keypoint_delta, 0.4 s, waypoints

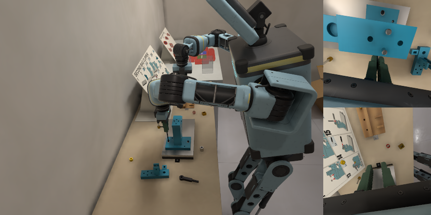R 66 631 1309, 0 100 0, 99 0 -15, 21. L -54 718 974, 3 100 -1, -23 0 -97, 5. Base. Camera 851, -6 52 86, 99 11 0

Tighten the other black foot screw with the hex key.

R500500500 L499502497491501519515499490 B500500500
